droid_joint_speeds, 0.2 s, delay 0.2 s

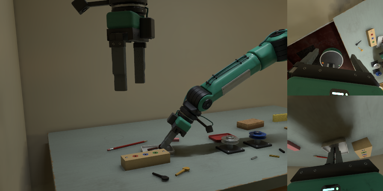R joints 97 59 -124 94 66 -29 -140, 699 -396 823, 59 13 -80, -22 98 0, 4. L joints 106 14 -92 68 104 -97 55, 677 32 1099, 0 0 -100, 0 -100 0, 110. Torso joints 591. Camera 519 530 1150, 26 -95 -15, -97 -26 -3

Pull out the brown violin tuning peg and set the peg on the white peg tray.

[0.03, 0.01, 0.00, 0.02, 0.03, -0.03, -0.03, 0.80, 0.00, 0.00, 0.00, 0.00, 0.00, 0.00, 0.00, 0.00, 0.000]
